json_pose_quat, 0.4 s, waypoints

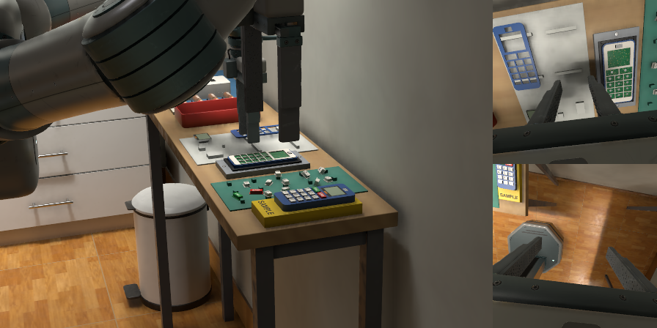R 417 -362 255, 0 0 -100, 0 -100 0, 128. L 566 223 43, 1 0 -100, -2 -100 0, 52. Camera 92 -1325 555, 27 90 -34, 95 -30 -3
{"right": {"position": [0.417, -0.362, 0.255], "rotation": [0.001, -1.000, 0.000, 0.001], "gripper": 0.128}, "left": {"position": [0.566, 0.223, 0.043], "rotation": [0.000, 1.000, -0.012, 0.005], "gripper": 0.052}}

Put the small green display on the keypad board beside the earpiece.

{"right": {"rotation": [0.001, -1.000, 0.001, 0.001]}, "left": {"position": [0.494, 0.332, 0.026], "rotation": [0.001, 1.000, -0.008, 0.000]}}
